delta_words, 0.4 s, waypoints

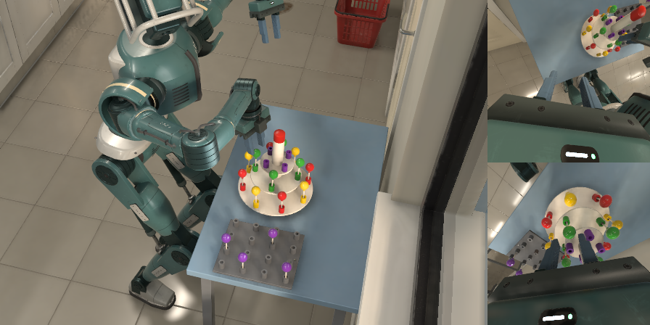R 62 1392 1404, 16 98 -8, 68 -5 74, 37. L 109 1223 1723, 18 91 -38, -72 -15 -68, 44. Base. Camera 1577, 1 72 69, 100 -2 0

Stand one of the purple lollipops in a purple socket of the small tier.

R left 20 up 10 near 60 ccw 7 tipleft 1 open 4 L up 1 near 1 B500500500
